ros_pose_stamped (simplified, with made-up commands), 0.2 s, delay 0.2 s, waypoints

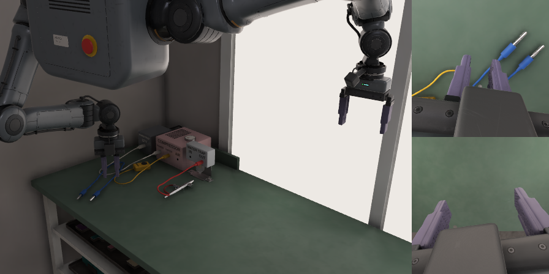R 359 -535 365, 0 0 -100, 0 -100 0, 94. L 187 206 77, -5 -4 -100, -73 68 1, 28. Base. Camera -787 -846 784, 76 53 -38, 57 -82 1
right_pose: {position: {x: 0.3589, y: -0.5354, z: 0.3655}, orientation: {x: -1.000, y: 0.000, z: 0.000, w: 0.000}}
right_gripper: {position: 0.0940}
left_pose: {position: {x: 0.1869, y: 0.2061, z: 0.0773}, orientation: {x: 0.398, y: -0.917, z: 0.009, w: 0.031}}
left_gripper: {position: 0.0282}
base: {forward: 0.0000, left: 0.0000, turn_left: 0.000}

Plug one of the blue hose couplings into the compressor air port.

right_pose: {position: {x: 0.3587, y: -0.5357, z: 0.3656}, orientation: {x: -1.000, y: 0.000, z: 0.000, w: 0.000}}
left_pose: {position: {x: 0.1580, y: 0.2302, z: 0.0689}, orientation: {x: 0.266, y: -0.963, z: 0.011, w: 0.033}}
